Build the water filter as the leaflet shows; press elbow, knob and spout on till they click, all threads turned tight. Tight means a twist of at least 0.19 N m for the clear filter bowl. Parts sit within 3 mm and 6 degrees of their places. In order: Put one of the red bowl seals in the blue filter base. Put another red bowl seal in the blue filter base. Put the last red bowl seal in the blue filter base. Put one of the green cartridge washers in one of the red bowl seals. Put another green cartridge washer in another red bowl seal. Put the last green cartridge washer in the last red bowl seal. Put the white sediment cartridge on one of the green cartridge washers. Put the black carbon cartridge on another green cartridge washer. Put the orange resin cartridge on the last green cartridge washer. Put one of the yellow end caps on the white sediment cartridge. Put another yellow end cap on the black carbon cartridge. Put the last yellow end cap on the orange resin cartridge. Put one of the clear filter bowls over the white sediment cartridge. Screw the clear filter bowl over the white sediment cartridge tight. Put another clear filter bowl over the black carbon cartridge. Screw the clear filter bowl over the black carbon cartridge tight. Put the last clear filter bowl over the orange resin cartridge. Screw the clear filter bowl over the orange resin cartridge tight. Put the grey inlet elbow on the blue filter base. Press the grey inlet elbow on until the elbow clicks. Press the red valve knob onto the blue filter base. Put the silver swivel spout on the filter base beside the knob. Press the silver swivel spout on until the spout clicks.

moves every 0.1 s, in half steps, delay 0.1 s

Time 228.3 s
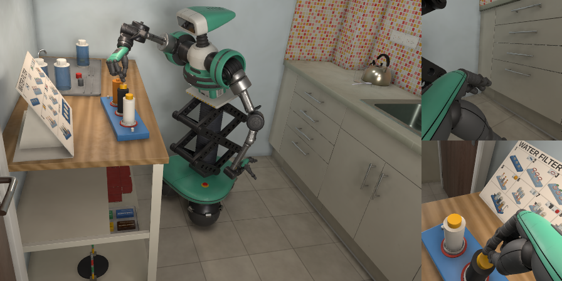C528 R420627604527593477441497420000t509545621i519546624m507543571r490541563l479540557e417601718 L600775691579555527497548413096t515512623i521394624m504394625r487393622l472396602e581685666

Ri501502501m500500498
R501500502t504498500r499501499l500501499
hold
R500502500i500502501
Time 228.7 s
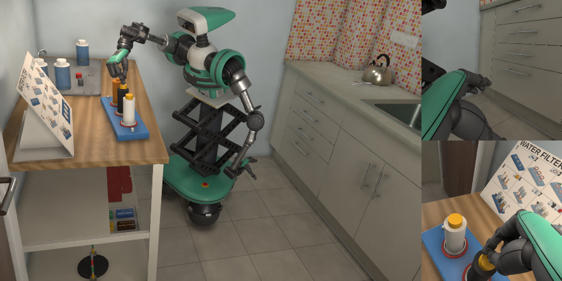C528 R420628603528593476441497420000t509545621i520547624m507543569r490541561l479540556e418601717 L600775691579555527497549413096t515512623i521394624m504394625r487393622l472396602e581685666

R500506500t503498501i500503501
R503510501
R503510501
R501512502t504502500i501499500
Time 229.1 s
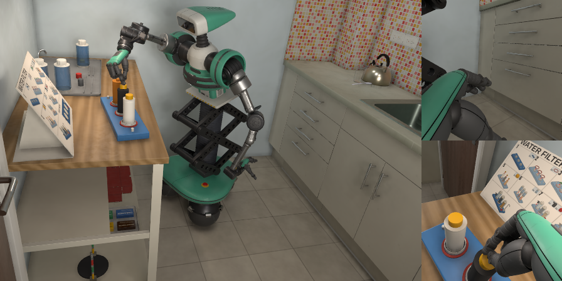C528 R420629603528593476441497420000t509545621i520547624m507543569r490541561l478540555e417602717 L600775691579555527497548413096t515512623i521394624m504394625r487393622l472396602e581685666

R500516500t505507498i501493497m500501498r500500499l501500499
R500520500t505509498i500490496m500500497r500501497l500501498
R499522498m500500497
R499522498i497493497m500500497r500501497l500501498
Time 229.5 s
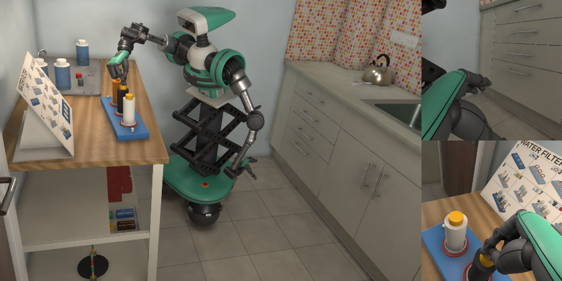C528 R420630603528593476440497420000t512552619i524544623m507544566r490542559l478541554e417602718 L601775691579555527497548413096t515512623i521394624m504394625r487393622l472396602e581685666

Rt503502501i496496498r500501498l500500498
Rt502497502i495498499m500501498
R498518497t503495503i496498499m500500499
Rt505494504i497498499m500500501r500499501l501499501
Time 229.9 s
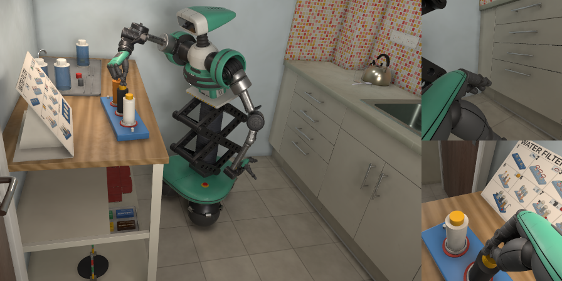C528 R421630603528593475441496420000t510554618i520545624m507545565r490543557l478541552e416602718 L601775691579555527497548413096t515512623i521394624m504394625r487393622l472396602e581685666

R496520500t506495504i499497499m500499502r500499502l501499502
Ri499498499
Rt507491505i499501500m500499503r500499503l501499503
R495516498m500499505r500499504l501499503
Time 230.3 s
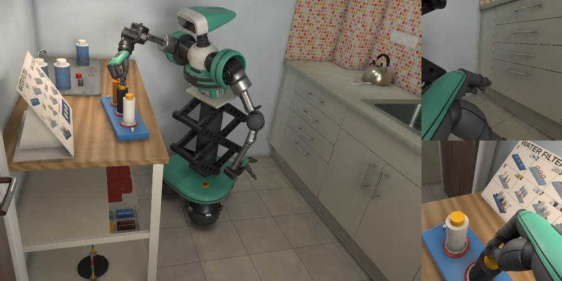C528 R421630603527593475441496420000t508554619i518546624m506545565r490542559l478540553e417602718 L601775691579555527497548413096t515512623i521394624m504394625r487393622l472396602e581685666

R490498499506500499500t508502501i502490496m500499502r500500501l500500501
R490486499t508502500m500500499r500501498l500501498
R493484499i500491496m500500497
Rt504490503i494508502m500499500r500500499l500500499
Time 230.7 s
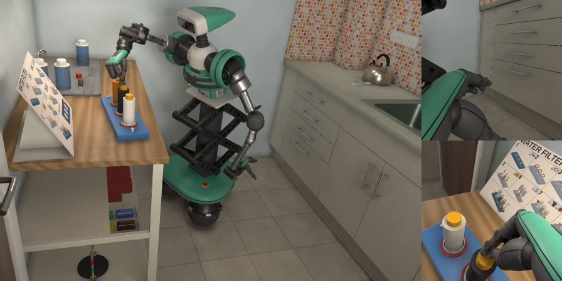C528 R419629603528593478441498420000t511552621i522543623m506544567r490542560l478540555e418602717 L600775691579555527497549413096t515512623i521394624m504394625r487393622l472396602e581685666

Rt504490504m500499504r500499503l501499502
Rt506492503i498506502m500499506r500499505l501499504
R500502500502500499500t508507498i501493497m500500501r500500501l500500501
Rm500500497r500500497l500501498
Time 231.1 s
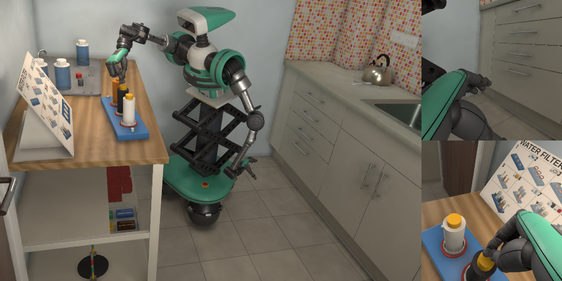C528 R419628603528593478441498419000t508549621i518544623m506543570r490541563l479539556e418602717 L600775691579555527497549413096t515512623i521394624m504394625r487393622l472396602e581685666

R502500503500500500500t508502501i500498500m500500497r500500497
R506500515498500501500t507496502i500505502m500500497r500500497l501501498e487488519
R508502523r500501498l500501499
Rt506497502m500500499r500501500
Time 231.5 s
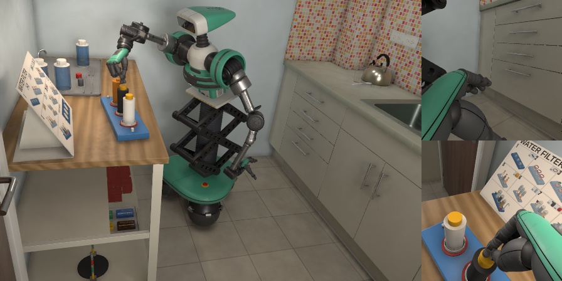C528 R420628604528593478441499420000t508549621i518543622m506544567r490541559l479540554e417601718 L600775691579555527497549413096t515512623i521394624m504394625r487393622l472396602e581685666

R502502508t506497502i501504502m500500501r500500501l500500501
hold
Rt505497501l501499501
Rt504492502i500507502m500499502r500499502l501499502
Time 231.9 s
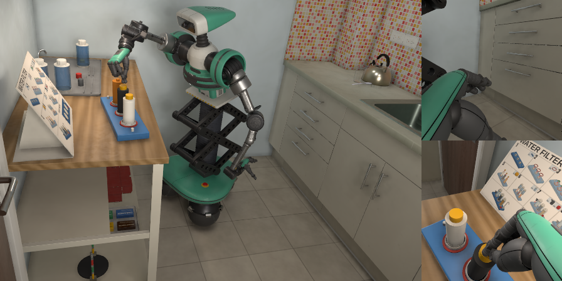C528 R421628606528593477441498419000t509549621i520544623m506544567r490542560l478541554e416600720 L600775691579555527497549413096t515512623i521394624m504394625r487393622l472396602e581685666

Rm500499504r500499504l500499503
Rt503494502i500506502m500500505r500499504l500499504
R500504500t504496501i501505502
R500508500498500501500t503497501i501505502m500500501l500500501
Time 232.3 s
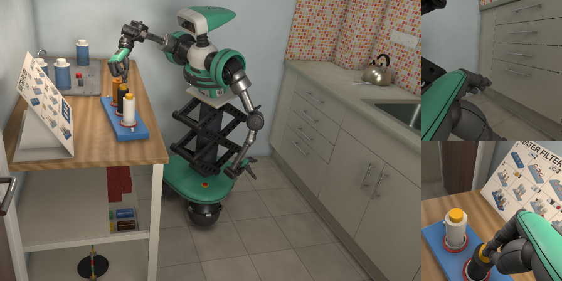C528 R421628606528593477441498419000t509547621i519544623m506543572r490540563l479539558e416600720 L600775691579555527497549413096t515512623i521394624m504394625r487393622l472396602e581685666

R500510500
R500510500t503497501i501504501m500500499r500500499l500500499
R500510500m500500498l501500498
R500514500t502498501i501503501r500501498
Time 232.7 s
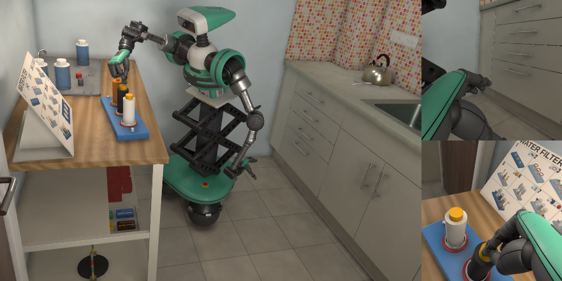C528 R421629606527593477441497420000t509548620i520544623m506544572r490540564l478539558e415600721 L601775691579555527497548413096t515512623i521394624m504394625r487393622l472396602e581685666

R500516500t502502499i502498499m500500497r500501498l500501498
R499518498t502505498i503494498m500500497r500500497l500500498
R501520497t503505499i501494498m500500497r499500497l500500498
R501522497t503503500i499497499m500500497l501501498
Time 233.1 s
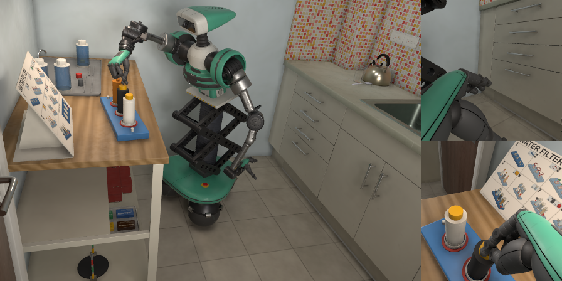C528 R421631606527593476441497420000t511553618i523542622m506544568r491541561l479540555e414601721 L601775691579555527497548413096t515512623i521394624m504394625r487393622l472396602e581685666

R501522497m500500497r500501497l501501498
Ri497496498m500500497l500501498
Rt503500502m500500497r500501498l500500498
Rr499501498l500501498
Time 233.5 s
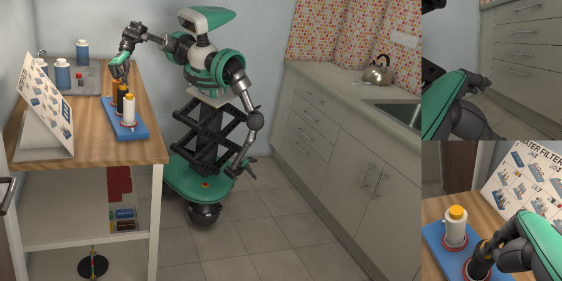C528 R421631607527593476441496420000t511556617i523542623m506545566r490541558l479541552e414601721 L601775691579555527497548413096t515512623i521394624m504394625r487393622l472396602e581685666

Rt504499502m500500497
Rt504497503i497498499m500500498r500501499
R497504495t505496503r500501500
R494482494505500497500
R494480494t506496504i499500500m500499500r500500501l500500501
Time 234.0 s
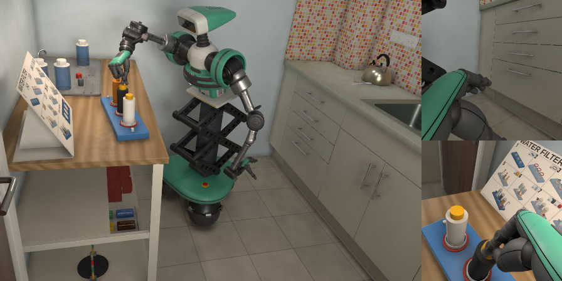C528 R421630606527593476441496420000t510555618i520542622m506546564r490543556l478542551e414601721 L601775691579555527497548413096t515512623i521394624m504394625r487393622l472396602e581685666

R499484498t506496503i498502500m500499502r500499502l500499502
Rt506494504i498504502m500499504r500499503l501499503
Rt506491504i498508503m500499506r500498505l501498505
Rm500499507r500499505l501499505
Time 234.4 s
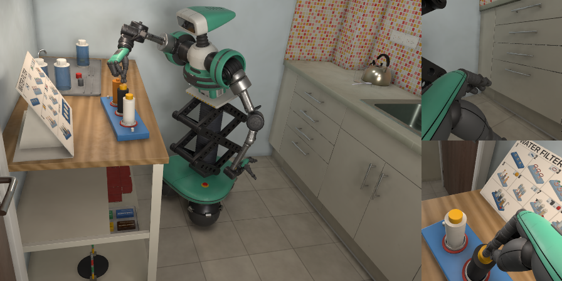C528 R421628606528593478441499419000t508550621i518543623m506545565r490542558l478541553e416601719 L600775691579555527497548413096t515512623i521394624m504394625r487393622l472396602e581685666

Rt508507498i501493497m500499505l500499503
R501500497m500500499r500501498l500501498
R508500493t508492504i499508503m500500497r500500497
R515502489t506492503i499509503m500500498r500500499l500500499
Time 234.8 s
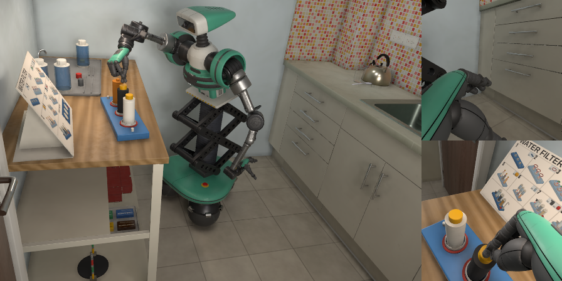C528 R420628606528593478441499419000t508550621i518542622m506544570r490541562l479540557e416601719 L600775691579555527497549413096t515512623i521394624m504394625r487393622l472396602e581685666

R518504487m500499502r500499502l500499502
R513502490i500507502m500500503r500499504l501499503
R506500494t506498501i501503501m500500502r500500502l501500501
Rm500500499r500501499
